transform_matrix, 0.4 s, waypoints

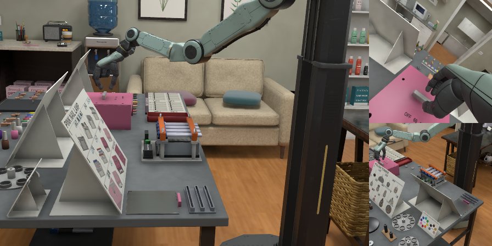R 726 -412 175, 4 1 -100, 100 -1 4, 26, tips 19 34 149, 30 78 150, 8 79 150, -13 49 80. Base. Camera 557 1608 577, -10 -96 -27, -100 9 4
matrix: 0.006 0.999 0.040 0.726 1.000 -0.006 0.007 -0.412 0.007 0.040 -0.999 0.175; gripper: 0.026; thumb: 0.019 0.034 0.149; index: 0.030 0.078 0.150; middle: 0.008 0.079 0.150; ring: -0.013 0.049 0.080
base: 0.000 0.000 0.000

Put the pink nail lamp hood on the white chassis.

matrix: 0.008 0.999 0.049 0.733 1.000 -0.008 -0.003 -0.423 -0.003 0.049 -0.999 0.168; thumb: 0.020 0.034 0.149; ring: -0.013 0.049 0.079
